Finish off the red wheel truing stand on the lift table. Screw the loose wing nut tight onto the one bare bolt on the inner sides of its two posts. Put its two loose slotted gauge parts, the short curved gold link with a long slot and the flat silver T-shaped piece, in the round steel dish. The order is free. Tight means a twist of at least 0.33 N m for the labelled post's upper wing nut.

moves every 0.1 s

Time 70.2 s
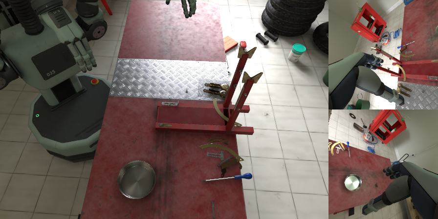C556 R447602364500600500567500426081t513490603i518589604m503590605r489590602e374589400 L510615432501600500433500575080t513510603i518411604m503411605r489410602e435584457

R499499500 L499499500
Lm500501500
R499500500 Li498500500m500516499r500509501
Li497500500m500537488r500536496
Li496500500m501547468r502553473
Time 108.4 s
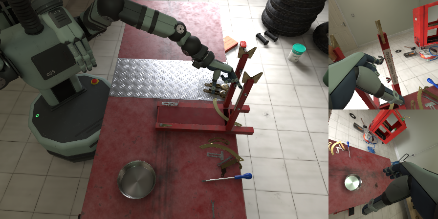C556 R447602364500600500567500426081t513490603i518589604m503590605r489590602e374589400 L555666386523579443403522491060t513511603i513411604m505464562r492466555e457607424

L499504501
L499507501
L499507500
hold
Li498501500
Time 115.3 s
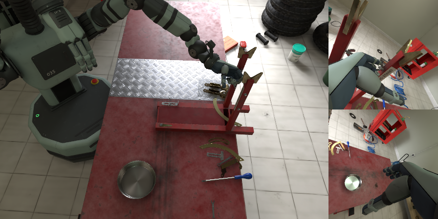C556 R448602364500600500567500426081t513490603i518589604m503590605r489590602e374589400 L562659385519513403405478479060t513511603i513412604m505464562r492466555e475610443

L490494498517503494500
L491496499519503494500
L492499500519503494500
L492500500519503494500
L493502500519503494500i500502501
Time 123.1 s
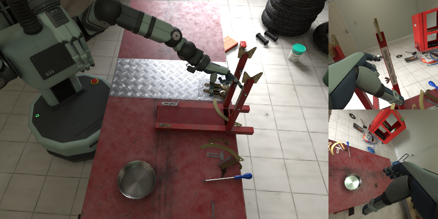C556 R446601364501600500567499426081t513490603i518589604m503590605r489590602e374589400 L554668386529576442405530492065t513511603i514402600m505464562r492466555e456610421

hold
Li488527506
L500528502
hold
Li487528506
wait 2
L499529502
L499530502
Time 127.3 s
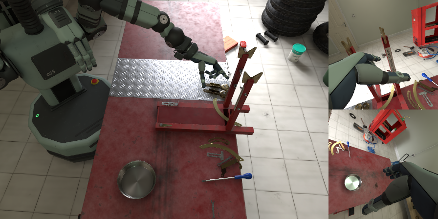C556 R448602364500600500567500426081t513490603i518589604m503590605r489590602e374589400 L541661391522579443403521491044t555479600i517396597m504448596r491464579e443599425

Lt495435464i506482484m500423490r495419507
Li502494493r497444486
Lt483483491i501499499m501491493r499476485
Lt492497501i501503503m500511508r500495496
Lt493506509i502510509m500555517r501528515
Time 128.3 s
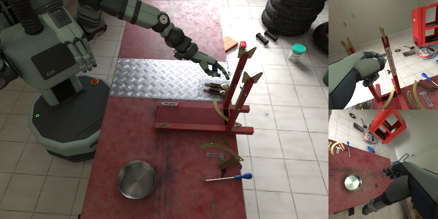C556 R448602364500600500567500426081t513490603i518589604m503590605r489590602e374589400 L541661391522579443403521491000t529433580i525403600m505467558r492469554e443599425

Lt499502500m500500495r500500495
L499501499501500500500m500499496
L499510496505502501500t500502500
L499519493510504502500e508507496
L499528491515505502500e510510493
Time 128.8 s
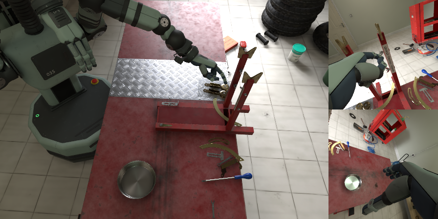C556 R447602364500600500567500426081t513490603i518589604m503590605r489590602e374589400 L540665389520583448402520496000t528435579i524407602m504466554r492469549e445601424

L499532489517505502500e510514489
L498534488518506503500e511515489
L498534488518506503500e511518488
L499534488518506502500e510521484
L498535487518506502500e511522485
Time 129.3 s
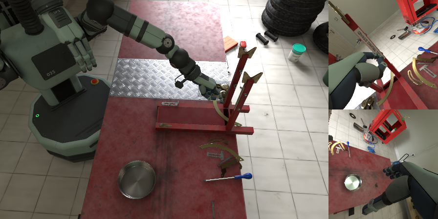C556 R448602364500600500567500426081t513490603i518589604m503590605r489590602e374589400 L540683384512596476402515511000t528435579i524408602m504466554r492469549e450609418

L499534488518505502500e512523487
L499534489518505503500e510527485
L498535488518506503500
L498535488518506503500
L499536488518506502500
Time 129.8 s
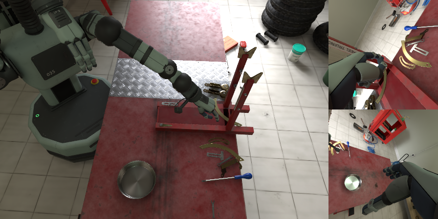C556 R448602364500600500567500426081t513490603i518589604m503590605r489590602e374589400 L539702379505600507403504525000t528435579i524408602m504466554r492469549e455623410

L499537488517506502500
L499541490516505502500
L499540494513504502500
L499535499508503501500
L500523502
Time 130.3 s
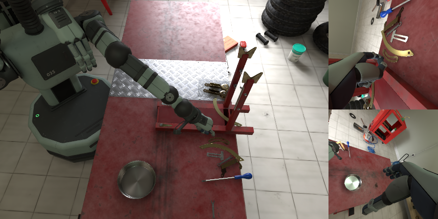C556 R448602364500600500567500426081t513490603i518589604m503590605r489590602e374589400 L539723375503595531406493532000t528435579i524408602m504466554r492469549e459642405

L500511502
hold
L499499500
hold
L499499500
L499501500
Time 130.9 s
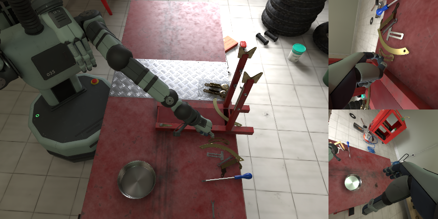C556 R447602364500600500567500426081t513490603i518589604m503590605r489590602e374589400 L539726376504595531406493532000t528435579i524408602m504466554r492469549e460644405

L499503499
L499505499
L499505500
L499505500
L499504499
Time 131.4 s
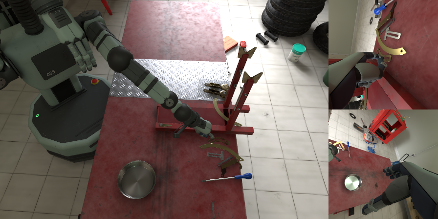C556 R448602364500600500567500426081t513490603i518589604m503590605r489590602e374589400 L539729375504595531406493532000t528435579i524408602m504466554r492469549e460647405

L499504499
L499505500
L499505500
L499505500
L499504500
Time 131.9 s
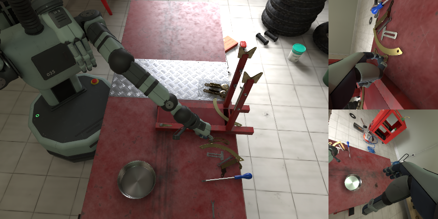C556 R448602364500600500567500426081t513490603i518589604m503590605r489590602e374589400 L539731375504595531406493532000t528435579i524408602m504466554r492469549e461649405

L499504501
L499504500
L499506501
L499499501
hold
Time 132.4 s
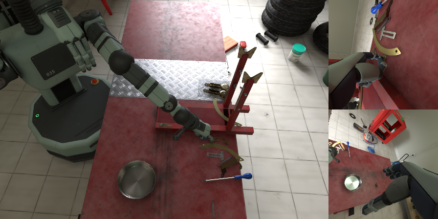C556 R447602364500600500567500426081t513490603i518589604m503590605r489590602e374589400 L539733375505595531406494532000t528435579i523406601m504466554r492469549e461650405

Li501502501
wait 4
L499501500
L497502501
L491502502
L483502503i501502501
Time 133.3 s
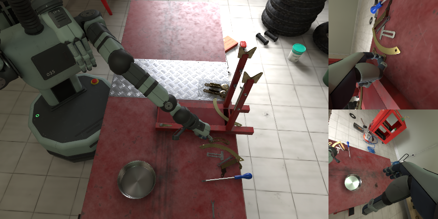C556 R447602364500600500567500426081t513490603i518589604m503590605r489590602e374589400 L538733375504595531406494532000t528435579i524405601m504466554r492469549e460649404

L475501503i501504502
L471501502
L469502501
L469504500i501503501
L469504499e485491495
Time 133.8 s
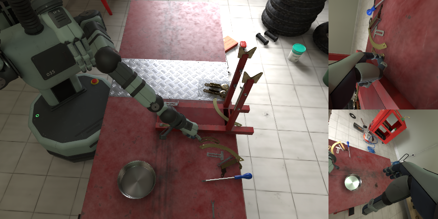C556 R447602364500600500567500426081t513490603i518589604m503590605r489590602e374589400 L524733376505595531406494532000t528435579i524405601m504466554r492469549e449642400

L469505496e492489499
L469505493i501506502e495489501
L470506490i502507502e496494500
L470507488i503508503e497497500
L471507488i503509503e498498500
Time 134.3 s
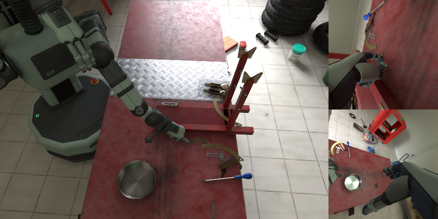C556 R447602364500600500567500426081t513490603i518589604m503590605r489590602e374589400 L511734372506595530405496532000t528435579i522404600m504466554r492469549e445637399

L476508490
L483508493i504511503e501504499
L489508496
L493507499
hold
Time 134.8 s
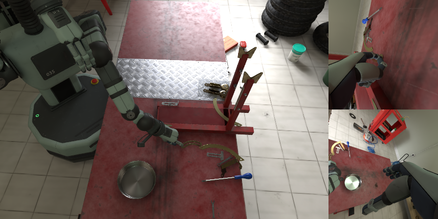C556 R447602364500600500567500426081t513490603i518589604m503590605r489590602e374589400 L505734369507595530405497531000t528435579i521404600m504466554r492469549e444637399

Li505510504
Li505510504
Li506510504
L496504501i506512504
L498495500501501504500i506513504e507494504
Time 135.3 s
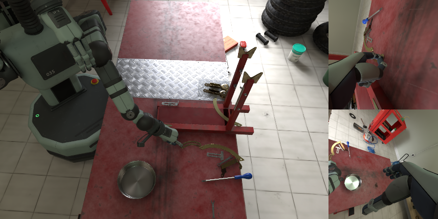C556 R447602364500600500567500426081t513490603i518589604m503590605r489590602e374589400 L505733369507595530405496532000t528435579i524407602m504466554r492469549e444636399

L505488498500502504500i505513504e514489509
L521487494497504503500e525494512
L535488490495505501500i499501500e535502515
L541492488493506501500i497493498e536509515
L542496488493506501500i497491498e531515513
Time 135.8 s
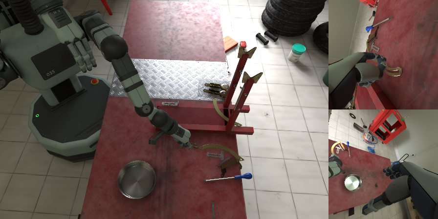C556 R448602364500600500567500426081t513490603i518589604m503590605r489590602e374589400 L519729364505597523408496539000t528435579i526414604m504466554r492469549e457635405

L541499489494506500500i497492498
L538502491495505500500
L529506495496503500500
L518507498
L508504499
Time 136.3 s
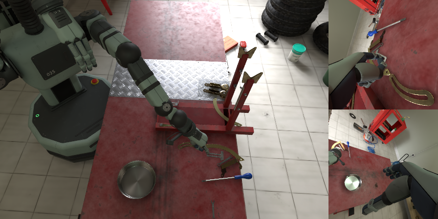C556 R448602364500600500567500426081t513490603i518589604m503590605r489590602e374589400 L534731360505599516411498545000t528435579i524408602m504466554r492469549e467646409

L502500500500500499500
hold
hold
L500500500
L502501500
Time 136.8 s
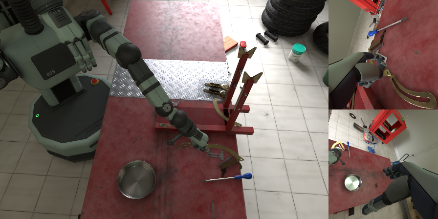C556 R447602364500600500567500426081t513490603i518589604m503590605r489590602e374589400 L535731360506598516411498545000t528435579i524408602m504466554r492469549e467647409

L503502500
L503502500
L503503500
L502503500
L500504500
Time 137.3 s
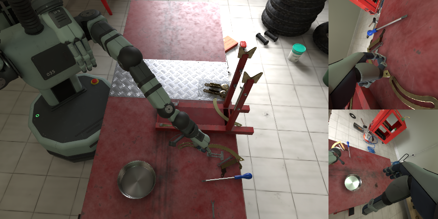C556 R448602364500600500567500426081t513490603i518589604m503590605r489590602e374589400 L536733360506599516411498545000t528435579i524408602m504466554r492469549e468650409

L499504500
L499499500
Li501500500
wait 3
L499499501
hold
L499500501i500501500
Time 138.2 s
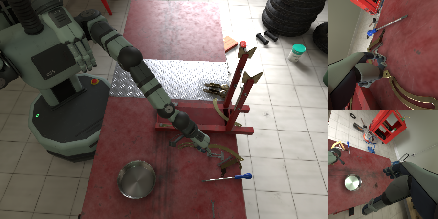C556 R448602364500600500567500426081t513490603i518589604m503590605r489590602e374589400 L536733360506599516411498545000t528435579i524407602m504466554r492469549e468650409

L499501501
L493502500
L486502500
L478502499
L473502498i501504501
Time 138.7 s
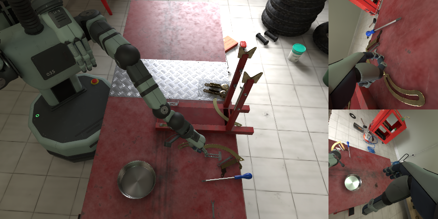C556 R447602364500600500567500426081t513490603i518589604m503590605r489590602e374589400 L531734359507599516410499544000t528435579i524405601m504466554r492469549e466647408

L470503496
L469504494
L470504492i501504502
L470505491i501507503
L470505490
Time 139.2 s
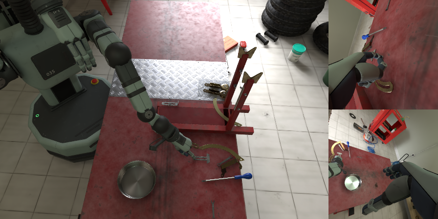C556 R447602364500600500567500426081t513490603i518589604m503590605r489590602e374589400 L517734356508599515410500544000t528435579i523403600m504466554r492469549e459642405

L470505490
L470506490i502508503
L470506490
L469507490i503511504
L469507490i503513505
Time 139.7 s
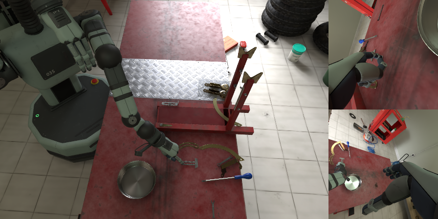C556 R447602364500600500567500426081t513490603i518589604m503590605r489590602e374589400 L503735350509599515410501544000t528435579i523402599m504466554r492469549e451641401

L472507492
L478507494i503515505
L486507497i504513505
L491507499i504514505
Li503515505
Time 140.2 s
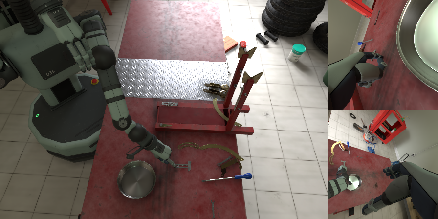C556 R447602364500600500567500426081t513490603i518589604m503590605r489590602e374589400 L497735348509599514410502544000t528435579i524403600m504466554r492469549e447641399

Li503515505
Li503516505
L492506505i503516505
L489505509i502517505
L486504514e507491505
L485504518i499517505e511490507
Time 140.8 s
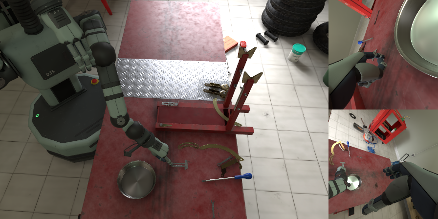C556 R447602364500600500567500426081t513490603i518589604m503590605r489590602e374589400 L494734351509599514410501544000t528435579i528407602m504466554r492469549e447638400

L485505519i499516504e510491507
L485505518i497515503e511493507
L488502514e511494507
L493497508i496513503e508495506
L498484503i498512502
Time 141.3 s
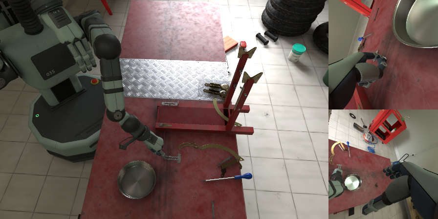C556 R447602364500600500567500426081t513490603i518589604m503590605r489590602e374589400 L489733357507599515411500545000t528435579i525419605m504466554r492469549e452632404

L500470501i498509501
L500470500i499493499
Li500485497
L500497500i500487498
Li500492498
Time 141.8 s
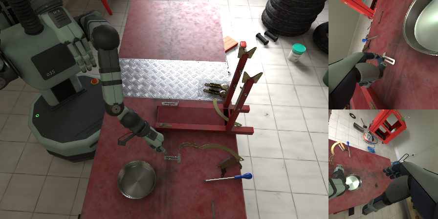C556 R447602364500600500567500426081t513490603i518589604m503590605r489590602e374589400 L490724357506598516411498545000t528435579i524410603m504466554r492469549e451625406

Li500497499
hold
Lt500500501
Lt499508509i497500500m500500501
Lt496531523i494501501m500499503r500499502
Lt492555526i492503502m501500505r500499504
Lt489563515i493503502m501498507r500498505
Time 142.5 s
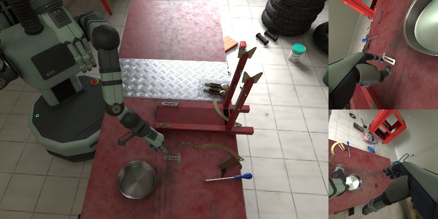C556 R447602364500600500567500426081t513490603i518589604m503590605r489590602e374589400 L490724357506598516411498545012t525462602i519408603m505466556r492468551e451625406

Lt488549501i494503501r500498505
Lm500498504r500499503
hold
hold
L502499500499505501500t499494501i500502501
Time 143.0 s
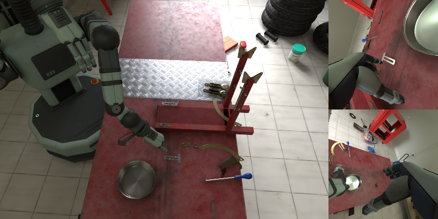C556 R447602364500600500567500426081t513490603i518589604m503590605r489590602e374589400 L490724357506598516411498545060t513510603i513411604m505464563r492466556e451626406

L505499498499510502500t500490499i500505502
L508498497498514502500t500487493i500509499
L509499497498517502500t500488489i500510495
L510499497498519502500t500490489i500510490
L510499496498519502500t500490493i500509488
